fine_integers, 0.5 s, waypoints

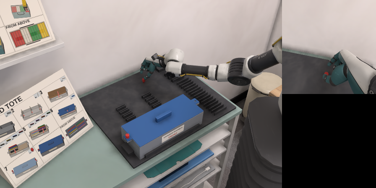R 560 -548 67, 46 16 -87, 51 -85 12, 17, tips 15 24 125, 15 69 125, 6 43 74, -10 40 66, -22 39 59. Base. Camera 436 760 1106, 8 -74 -67, -100 -10 -1
56046,-54838,6695,-28984,-8581,-7840,1728,1500,2410,12453,1490,6928,12521,627,4349,7384,-1023,4039,6622,-2170,3910,5918,0,0,0

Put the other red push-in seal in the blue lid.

56478,-54559,6744,-29366,-12157,-2637,1764,1517,2380,12451,1557,6884,12512,605,4383,7344,-1023,4021,6557,-2146,3905,5910,1,-5,-5
